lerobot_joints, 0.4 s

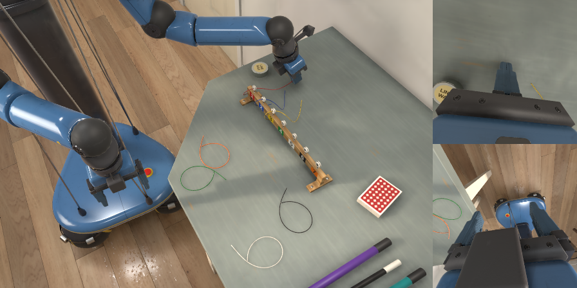R joints -36 31 68 0 -99 36, 515 100 887, 0 0 -100, 0 -100 0, 94. L joints 56 19 75 -12 -78 -141, 336 682 828, -2 34 -94, 100 7 0, 0. Torso joints 725. Camera 1013 194 1676, -55 17 -82, 40 91 -8
{"right_j1.pos": -35.9, "right_j2.pos": 30.8, "right_j3.pos": 68.4, "right_j4.pos": 0.0, "right_j5.pos": -99.2, "right_j6.pos": 35.9, "right_grip.pos": 100, "left_j1.pos": 56.2, "left_j2.pos": 18.5, "left_j3.pos": 74.8, "left_j4.pos": -12.3, "left_j5.pos": -77.6, "left_j6.pos": -141.0, "left_grip.pos": 0, "t1.pos": 724.9}

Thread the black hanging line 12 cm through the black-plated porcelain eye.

{"right_j1.pos": -35.9, "right_j2.pos": 30.8, "right_j3.pos": 68.4, "right_j4.pos": 0.0, "right_j5.pos": -99.2, "right_j6.pos": 35.9, "right_grip.pos": 100, "left_j1.pos": 56.7, "left_j2.pos": 19.3, "left_j3.pos": 73.4, "left_j4.pos": -12.2, "left_j5.pos": -76.7, "left_j6.pos": -141.3, "left_grip.pos": 36, "t1.pos": 724.9}
